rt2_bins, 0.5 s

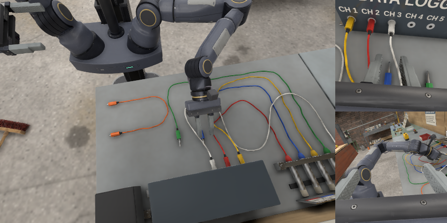R 317 -101 1195, -7 100 -7, 97 5 -22, 110. L 586 346 936, 81 6 -59, 8 -100 1, 30. Camera 737 206 1495, -40 3 -91, 11 99 -2

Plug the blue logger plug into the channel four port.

0 128 128 128 128 128 128 0 91 124 123 128 128 128 186
